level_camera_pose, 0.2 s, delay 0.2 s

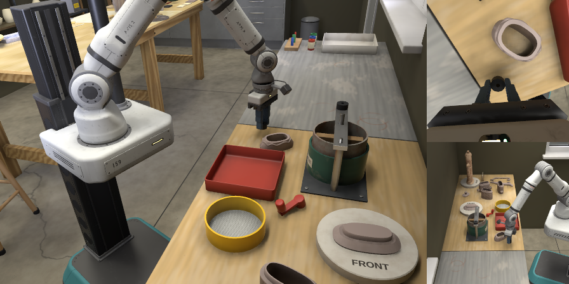R 136 551 1038, 0 100 0, -63 0 -77, 31. Base. Camera 594, -3 51 86, 100 6 0
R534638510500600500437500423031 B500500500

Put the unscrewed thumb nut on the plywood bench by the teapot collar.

R534644510500600500428500430021
